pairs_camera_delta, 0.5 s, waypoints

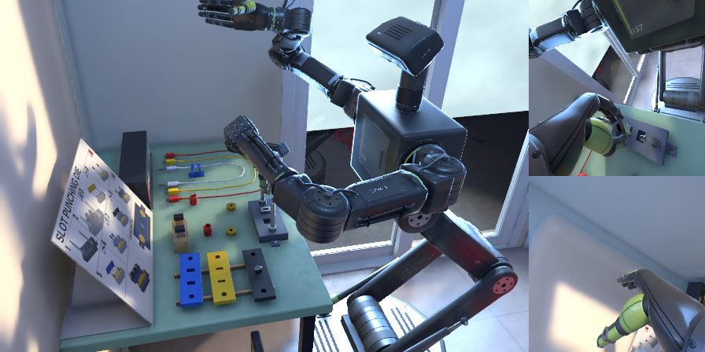R -116 -420 1162, -72 20 -66, -68 -40 62, 96, tips 15 -12 123, 21 106 124, 4 106 125, -13 107 122, -28 104 102. L 13 23 1245, 0 85 52, -51 45 -73, 25, tips 15 -26 124, 24 -66 126, 6 -66 125, -10 -42 56, -22 -41 51. Camera 815, 0 -85 -52

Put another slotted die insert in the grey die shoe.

R: position x=+0 y=+0 z=+0 rotation rx=+0.1 ry=-0.2 rz=+0.0 | L: position x=+0 y=+23 z=+14 rotation rx=+0.3 ry=+36.1 rz=+21.8 grip=-15 thumb thumb_x=+1 thumb_y=-15 thumb_z=-4 index index_x=-1 index_y=+7 index_z=-2 middle middle_x=+0 middle_y=+6 middle_z=-2 ring ring_x=+0 ring_y=+0 ring_z=+0 little little_x=+1 little_y=+1 little_z=+1
